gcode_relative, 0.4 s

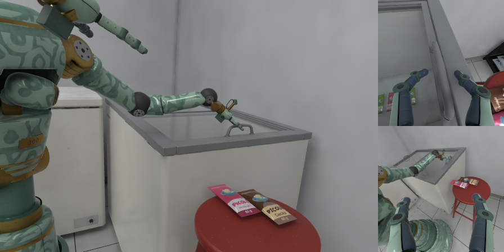R 352 -82 1169, 4 91 -41, 97 -14 -20, 83, tips 0 -50 96, 0 49 97. L 471 558 920, 66 39 -64, 50 -86 0, 36, tips 0 24 97, 0 -23 97. Camera 569 -399 1142, -29 93 -24, 95 31 6

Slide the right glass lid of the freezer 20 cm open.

T2 G91 G1 X-0.9 Y0.2 Z0.7 A0.0 B0.0 C0.0 S36.4
